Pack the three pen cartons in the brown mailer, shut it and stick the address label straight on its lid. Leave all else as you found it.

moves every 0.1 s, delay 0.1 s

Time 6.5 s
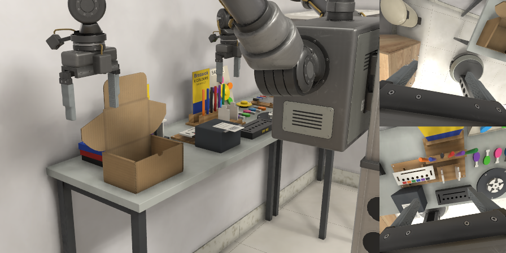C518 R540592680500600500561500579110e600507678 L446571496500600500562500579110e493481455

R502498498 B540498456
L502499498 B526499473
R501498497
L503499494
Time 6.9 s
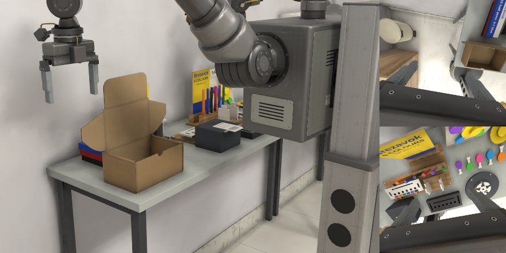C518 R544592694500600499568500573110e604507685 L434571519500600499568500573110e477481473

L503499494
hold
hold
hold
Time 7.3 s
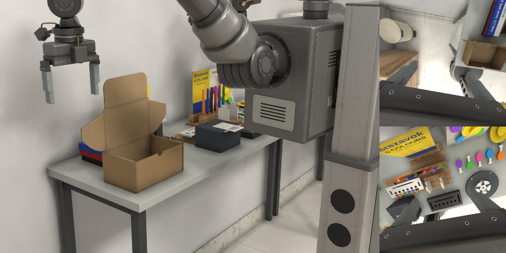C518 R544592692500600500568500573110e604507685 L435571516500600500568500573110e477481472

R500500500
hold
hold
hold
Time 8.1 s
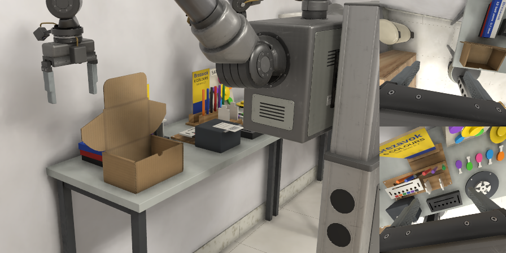C518 R544592692500600500568500573110e604507685 L434572518501600510567492574087e477485466

L495506510531495495500
L494506513535495495500
L493505515534495494500e500572448
L493504520535495493500e501570460
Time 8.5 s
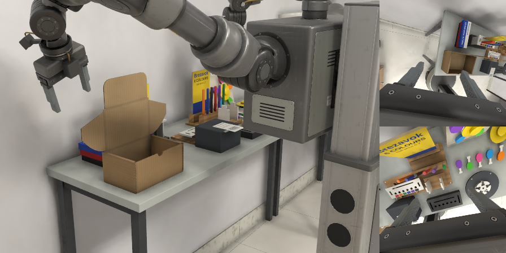C518 R544592692500600500568500573110e604507685 L432574523507584554560454565084e476512442

L492504524534495491500e501561472
L490505531533496489500e494557485
L489508536531498487500
L488511545527501483500
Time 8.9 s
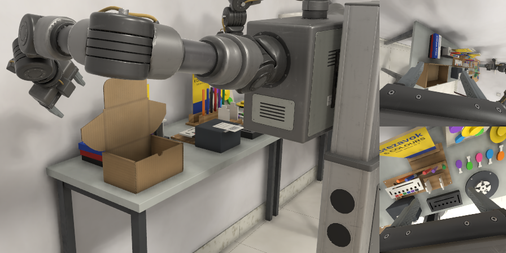C518 R544592692500600500568500573110e604507685 L428576535514549586547420538084e473535435

L489514551521505481500
L491516557511509481500
L495517557500512483500
L501515553489512488500e454533569
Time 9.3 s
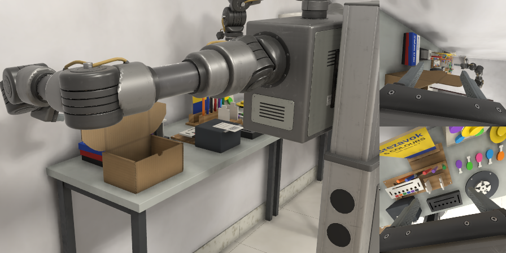C518 R544592692500600500568500573110e604507685 L425583557534527590526405519084e456559452

L505513546482512493500e460503571
L508513539476511500500
L510513534471510505500e471468570
L511513530467508510500e480454565
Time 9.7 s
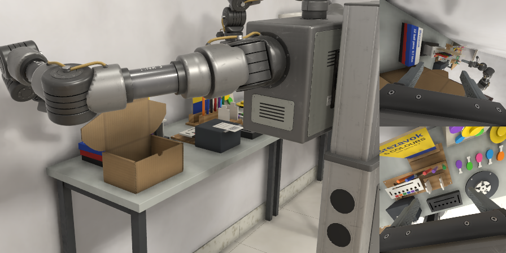C518 R544592692500600500568500573110e604507685 L428589574548551571527414543084e442555482

L510512525466506514500e488447560
L510512521468504517500e496448556
L511511518469503520500e502451555
L511511516471502522500e508451555
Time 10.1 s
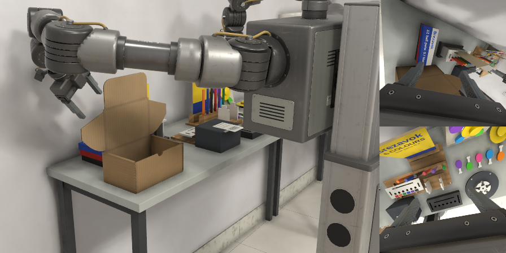C518 R544592692500600500568500573110e604507685 L432594584536586536547450573084e439534505

L510510515473502524500e513454556
L509513512478501523500e516461552
L507520510482501520500e516475547
L505530506488500513500e510494536
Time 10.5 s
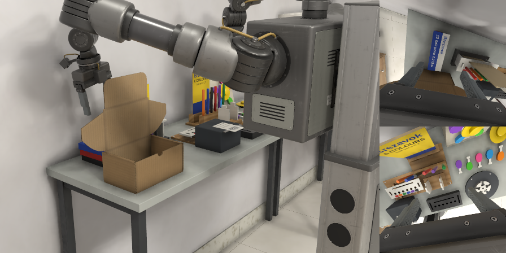C518 R544592692500600500568500573110e604507685 L436599589505600505557493582084e446518527

L502538503495500506500
L500539500
L500532499500500500500
L501520499
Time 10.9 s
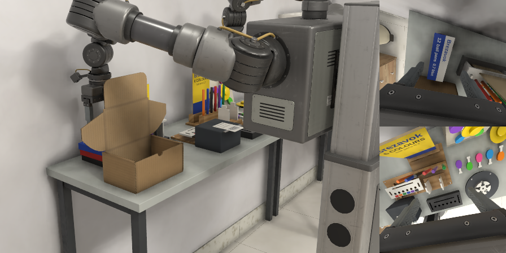C518 R544592692500600500568500573110e604507685 L436613590500600500558500582084e446523532

L501508500
hold
hold
L500500500
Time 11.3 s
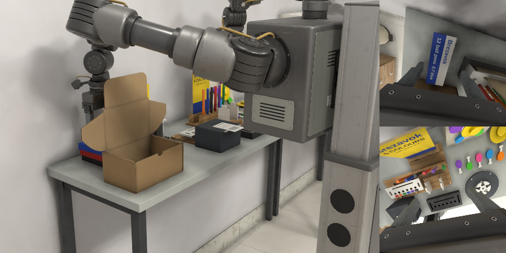C518 R544592692500600500568500573110e604507685 L436616590500600500558500582084e445527533

L499504498
L499512496
L498524494
L498535495
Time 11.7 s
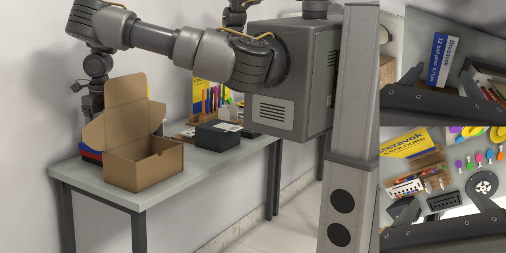C518 R544592692500600500568500573110e604507685 L436620589500600500558500582084e444528532

L498540496500500500497e496522501
L499537498e498520505
L500528500
L501519500500500500497
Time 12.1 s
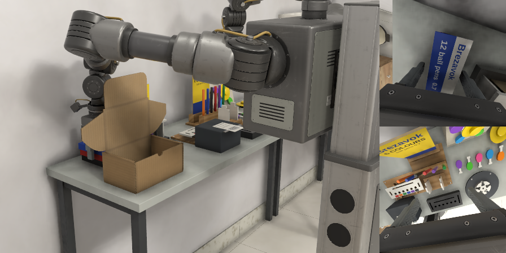C518 R544592692500600500568500573110e604507685 L435636587500600499558501582081e443539534

L500509500
hold
L500500500
L500500500501500500497
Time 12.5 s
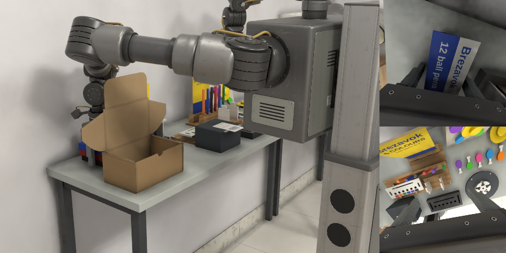C518 R544592692500600500568500573110e604507685 L435639587500600499558500582078e443540534

hold
L500500500500500500497
hold
L500500500500500500497
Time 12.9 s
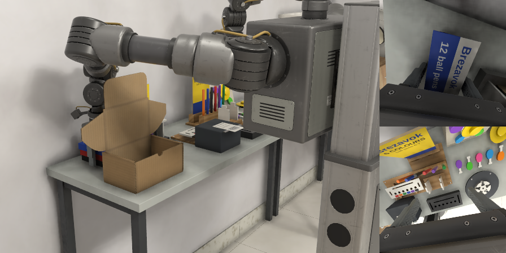C518 R544592692500600500568500573110e604507685 L435639587500600500558500582072e442540534

hold
L500500499500500500497
hold
L500499500500500500497
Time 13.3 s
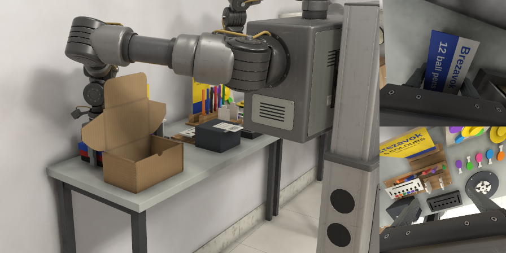C518 R544592692500600500568500573110e604507685 L435639587500600500558500582066e442541534

hold
L500500500500500500497
hold
L500500500500500500497
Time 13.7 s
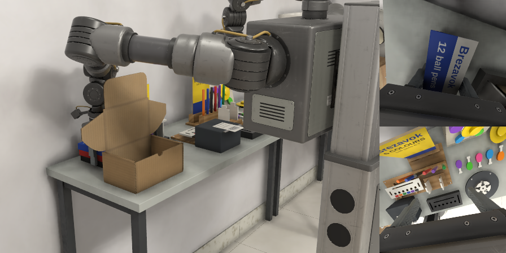C518 R544592692500600500568500573110e604507685 L435639587500600500558500582060e442540534

hold
L500500500500500500497
hold
L500500500500500500497
hold
L500500500500500500497
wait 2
L500494500
L500486500
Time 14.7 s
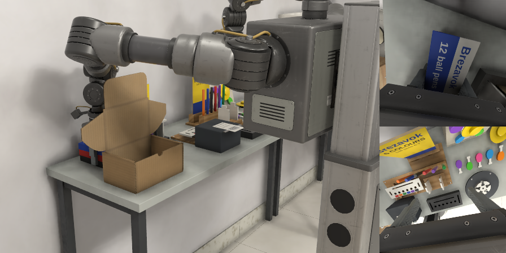C518 R544592692500600500568500573110e604507685 L435639587500600500558500582056e442540534

L500471500
L501461500
L501465500
L500477500
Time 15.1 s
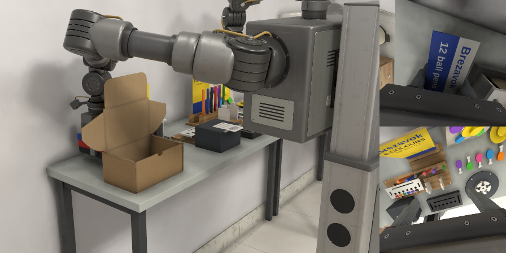C518 R544592692500600500568500573110e604507685 L435627588500600500558500582056e443533531

L500490499e502491501
hold
hold
hold
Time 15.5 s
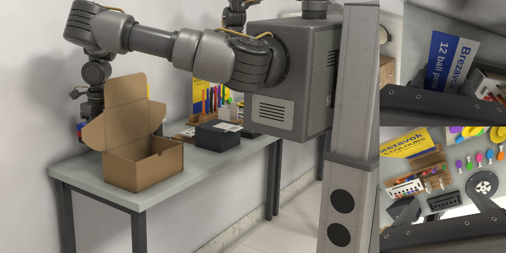C518 R544592692500600500568500573110e604507685 L435623587500600500558500582056e443531531

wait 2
R500499500 L500498500
R500495500e500496500 L500494500e500495501
R501490500e500491500 L501489500e500490501
R501485499e500485500 L501484500e500485501
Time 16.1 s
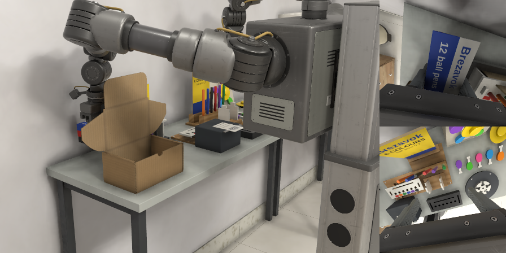C518 R544590692500600500568500573110e604505685 L435622587500600500558500582056e443529531

R501482499e500481500 L501481500e500481501
R500477500e500478500 L500476500e500477500
R500473500e500476499 L500472500e501474500
R500473500e501476499 L500472500e501475499
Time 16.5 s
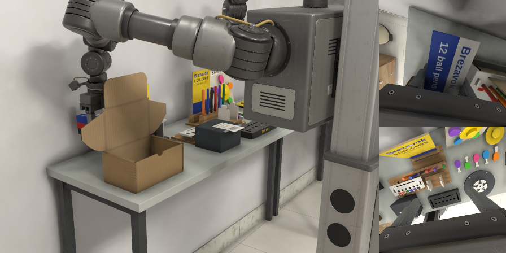C518 R544583692500600500568500573110e604499685 L435615588500600500558500582056e443522531

R501476499e500477499 L501475499e500478500
R501478500e500478500 L500477499e500478500
R501479500e500478500 L500478500e500478501
R500478500e500479500 L500478500e500478501
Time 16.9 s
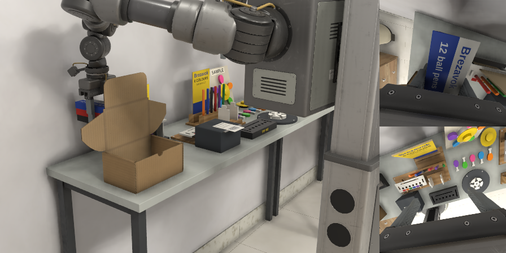C518 R544572692500600500568500573110e604487684 L435604587500600500558500582056e444510531

R500478500e500479500 L501478500e500478500
R501480499e500480500 L501479499e500479500
R501481499e500480500 L500479500e500480500
R500480500e500480500 L500479500e500480500
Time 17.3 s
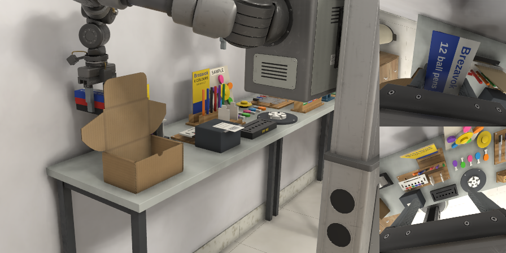C518 R544564692500600500568500573110e604480684 L435596587500600500558500582056e444504531

R500480500e500480500 L500479500e500480501
R500479500e500479500 L501478500e500479500
R501479500e500479500 L501478500e500479500
R501479500e500480500 L501479499e500479500
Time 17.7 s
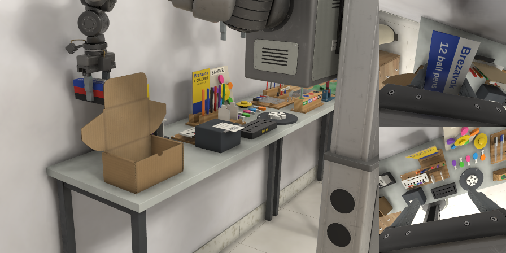C518 R544555692500600500568500573110e604470684 L435586588500600500558500582056e444493531

R501479500e500480500 L500478499e500479500
R500480500e500480500 L500478500e500479500
R500480500e500480500 L500478500e500479501
R500480499e500480500 L500479500e500480501
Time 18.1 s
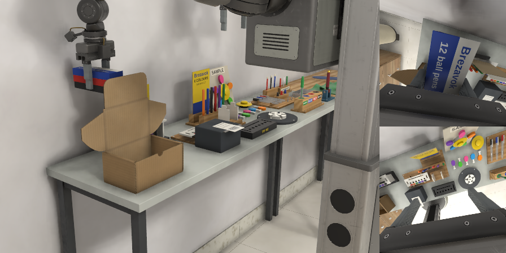C518 R544546692500600500568500573110e604461684 L435578587500600500558500582056e444485531

R500480499e500480500 L500479500e500480501
R501480500e500480500 L501479500e500480500
R501479500e500479500 L501479500e500479500
R501479500e500479500 L501478500e500479500
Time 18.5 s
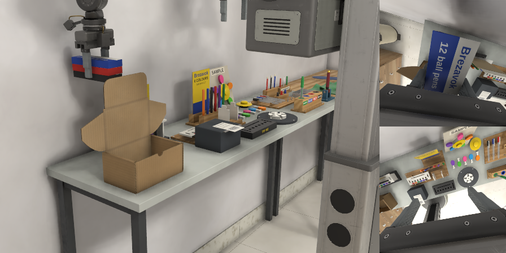C518 R544539692500600500568500573110e604455684 L435571588500600500558500582056e444479531

R500479499e500479500 L500479499e500479500
R500481500e500480501 L500480499e500480501
R500485500e499483502 L500484500e500482501
R501491500e500489502 L501490500e500489501
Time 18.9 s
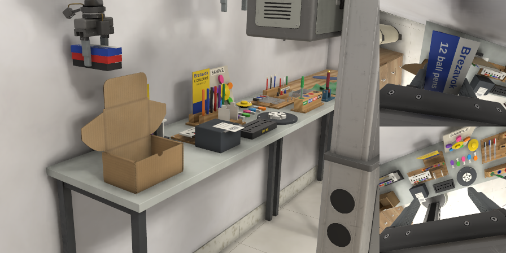C518 R544531692500600500568500573110e604446685 L435562587500600500558500582056e443470531

Re500494500 L501495500
hold
hold
hold
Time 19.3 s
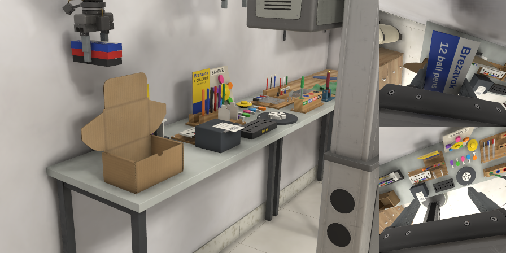C518 R544529692500600500568500573110e604443685 L435560587500600500558500582056e443467531

hold
L500498500 B497500508
B490500523
R499498498 L500498498 B482499540
L500498494 B476499551
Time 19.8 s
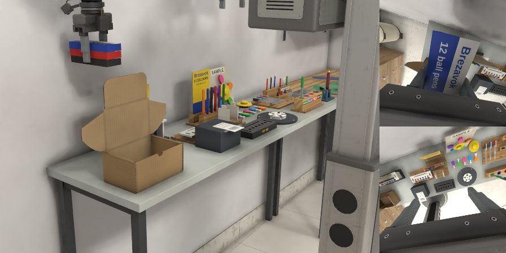C518 R538529689500600499564501577110e596443683 L435560579500600499553500585056e448467518

L501497492 B473499556
B471499561
R502500501 B471499563
B473499558
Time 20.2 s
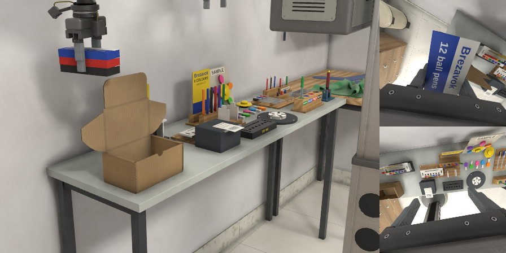C518 R523528671500600500551500586110e584443677 L439560545501600500539499592056e459467493

B479500546
B486500532
R500501502 B493500518
L499500503499500500500
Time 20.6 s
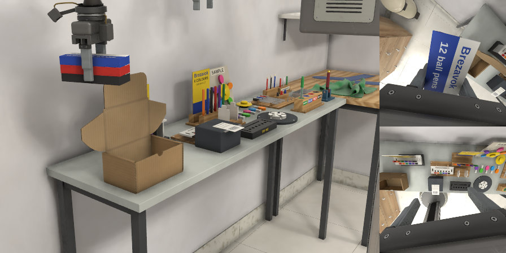C518 R513528653500600500538500592110e571443668 L449560517500600501525499597056e476467467

R500502504 L499500505
hold
hold
hold
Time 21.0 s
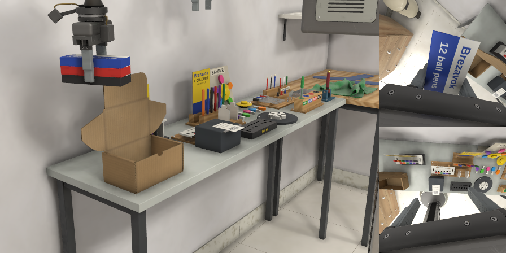C518 R513529655500600500538500592110e571443668 L448560519500600499525500597056e476467468

hold
hold
R500500502
hold
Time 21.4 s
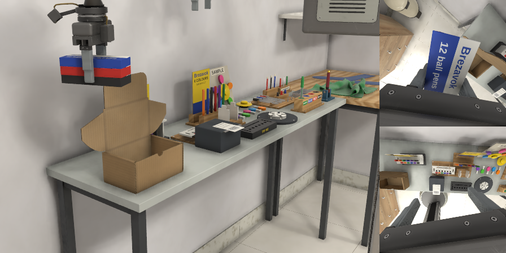C518 R513528653500600500538500593110e571443668 L449560517500600500525500597056e476467468

hold
R497509494499495503494 L504499504500507500500
R493519486498488507480 L507499509500515500500
R489533479497480513500 L511499516500525500500
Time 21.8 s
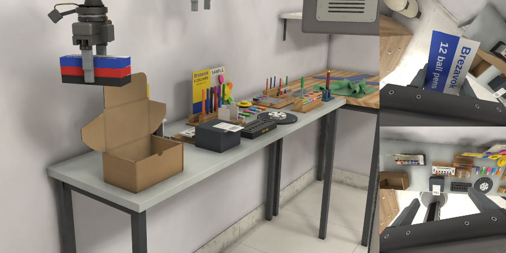C518 R512530653499600499535501594110e571444669 L449560518500600500528500596056e476467468

R485543473495474517475 L514498522500532500500
R483549470494471518500e502536517 L516498525500535500500
R482550468494469519485e499539515 L516498525500536500500e502491520
R483549466495469520500 L516499522500536500500e502490521
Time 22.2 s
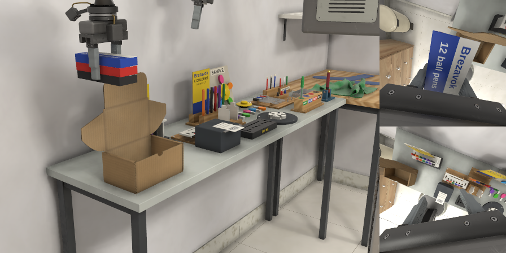C518 R506546643480597490501510599075e572456675 L454560526500600500564500577056e476466474

R483548464495469520486 L516499522500536500500e502492521
R484547466495470519500 L515499522500535500500e502494521
R484548467494470519485 L516499523500536500500e503494522
R485545468494470519500 L515501523500535500500e503495520
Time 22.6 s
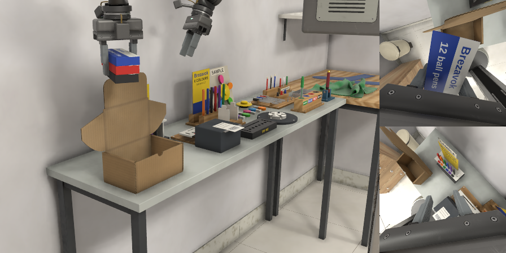C518 R498568627462587468451510586040e569479679 L461560536500600499596500528056e477462485

R486543469494471519496 L514502522500535500500e504495522
R485542470496479514500 L513504520500536500500e504496521
R485541471498488509500 L512507518500535500500e503500520
R486531477499495504500 L511513518501529500500e502505521
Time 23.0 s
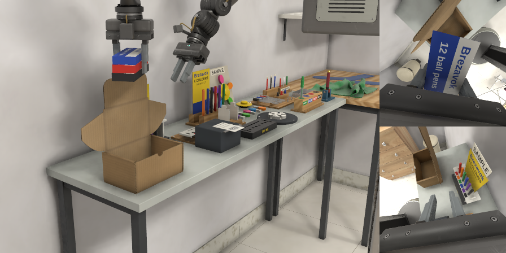C518 R491586615459575449423502564029e562497674 L467562545500600500597500477056e479461494

R490520485 L511520517500522500500
R495510493 L511530517500515500500e499525521
L509539517500509500500e497537518
L507545514500506500500
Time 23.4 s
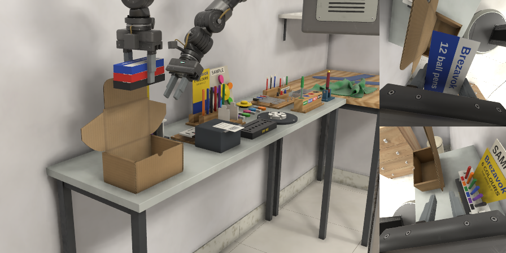C518 R488594609459574447422500562029e559502671 L472572552500600500586500450056e478470503

L505548512500506500500
L505550511501507500500
L505548510501507500500
L504539509500505500500e504539512
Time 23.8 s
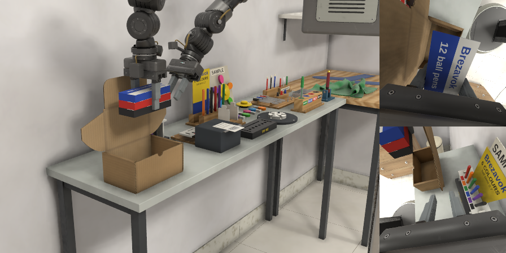C518 R488594609459574447422500562029e559502671 L474593558500600500581500442056e479487510

L503528506500503501500e504528506
L502514503
L501504501501501500500
hold
